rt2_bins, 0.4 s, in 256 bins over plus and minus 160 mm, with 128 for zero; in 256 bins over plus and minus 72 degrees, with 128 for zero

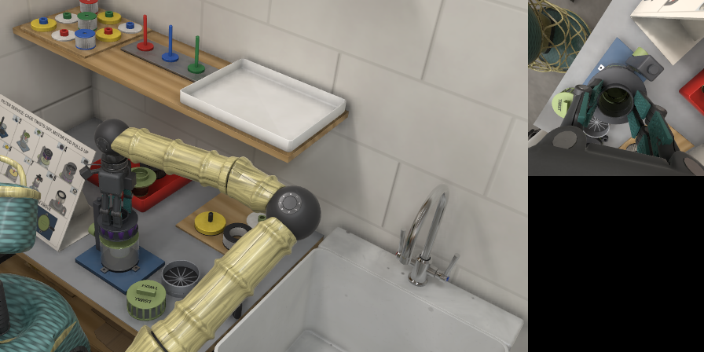R 538 42 178, 0 -1 -100, 99 15 0, 53. Base. Camera -576 -673 1261, 78 23 -58, 35 -93 10

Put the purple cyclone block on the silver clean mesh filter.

0 129 127 113 128 128 128 151 128 128 128
